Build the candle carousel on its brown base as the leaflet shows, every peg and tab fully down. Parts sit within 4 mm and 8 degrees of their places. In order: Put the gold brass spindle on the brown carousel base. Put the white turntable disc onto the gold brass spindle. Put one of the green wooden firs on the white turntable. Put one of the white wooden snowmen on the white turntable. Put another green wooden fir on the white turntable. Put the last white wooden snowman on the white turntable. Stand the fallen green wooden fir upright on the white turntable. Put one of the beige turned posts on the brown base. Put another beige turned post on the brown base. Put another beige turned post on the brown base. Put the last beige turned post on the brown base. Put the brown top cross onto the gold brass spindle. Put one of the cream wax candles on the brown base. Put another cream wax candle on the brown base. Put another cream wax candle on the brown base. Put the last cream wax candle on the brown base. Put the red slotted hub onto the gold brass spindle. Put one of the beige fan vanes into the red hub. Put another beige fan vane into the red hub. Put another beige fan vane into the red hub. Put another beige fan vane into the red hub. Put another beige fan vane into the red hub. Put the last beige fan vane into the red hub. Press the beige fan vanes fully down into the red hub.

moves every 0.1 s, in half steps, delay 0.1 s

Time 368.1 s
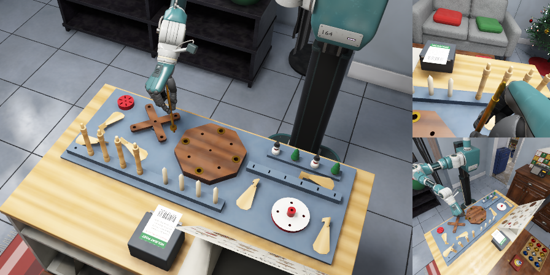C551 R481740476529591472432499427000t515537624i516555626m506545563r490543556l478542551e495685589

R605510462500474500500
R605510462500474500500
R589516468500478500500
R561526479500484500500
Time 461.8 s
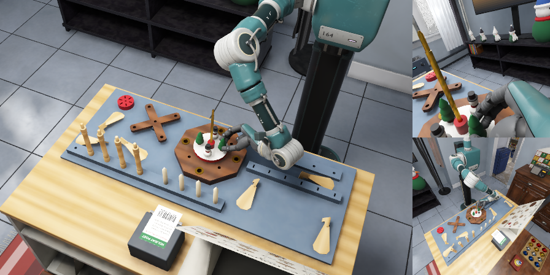C551 R520767463423563506499490599014t515533625i523563625m506562625r490543556l478542550e525688483

R501500502496500498500
hold
R501500502497500500500
hold
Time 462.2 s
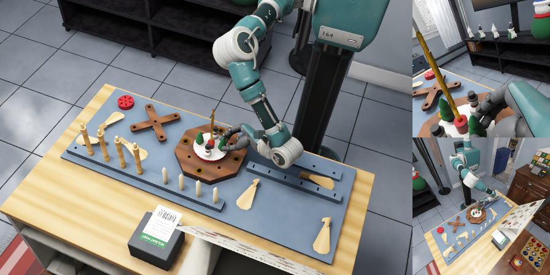C551 R520767463423564505499492600014t515533625i523563625m506562625r490543556l478542550e524687484

R503500500
hold
hold
hold
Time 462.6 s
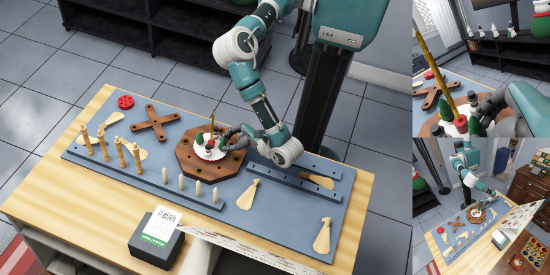C551 R521767463423564504499493600014t514533625i523563625m506562625r490543556l478542550e524687484

R501500502
hold
R500500500
Rt501513495m500494498
hold
R501502502
R500500503497498497500
